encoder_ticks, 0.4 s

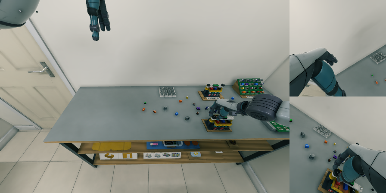R joints 58 91 -59 125 48 -45 53, 554 -444 114, 0 1 -100, 100 1 0, 0, tips 7 45 153, 37 73 156, 9 55 88. L joints 110 42 -50 113 69 -111 57, 655 159 553, 0 0 -100, -100 0 0, 119, tips 21 14 152, 30 -130 154, 6 -130 154. Torso joints 498. Base. Camera 186 -1 649, 72 -1 -70, -2 -100 0
2706,3081,1381,3476,2592,1536,2648,0,7,45,153,37,73,156,9,55,88,3303,2529,1477,3335,2832,784,2699,119,21,14,152,30,-130,154,6,-130,154,498,0,0,2048

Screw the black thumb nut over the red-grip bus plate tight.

2706,3080,1381,3476,2591,1534,2648,0,8,47,153,36,72,154,9,55,88,3303,2529,1477,3335,2832,784,2699,119,21,14,152,30,-130,154,6,-130,154,498,0,0,2048
